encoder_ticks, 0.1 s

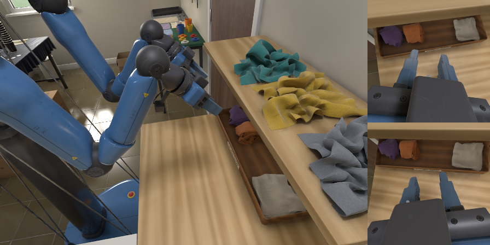R joints -7 12 135 5 -105 -4, 540 -141 323, 65 16 -74, 24 -97 0, 37. L joints -24 15 129 -3 -98 2, 546 22 324, 66 -24 -71, -34 -94 0, 37. Torso joints 707. Base. Camera 416 -601 668, 6 76 -65, 99 -14 -8
1968,2186,3581,2103,854,2005,37,1778,2214,3513,2018,928,2072,37,707,0,0,2048

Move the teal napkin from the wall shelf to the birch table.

1968,2184,3580,2103,857,2005,37,1779,2214,3510,2018,931,2072,37,732,0,0,2048
